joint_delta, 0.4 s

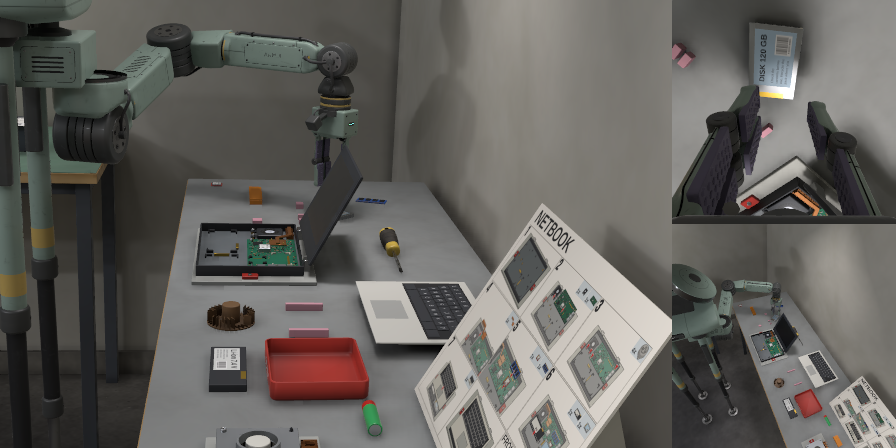R joints -74 108 88 100 -109 -89 -73, 690 195 92, -1 0 -100, 74 -67 0, 38. Torso joints 599. Base. Camera 486 -1881 592, 10 96 -28, 99 -9 4

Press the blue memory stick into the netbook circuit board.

R538512561363492515242500 T498 B500500500
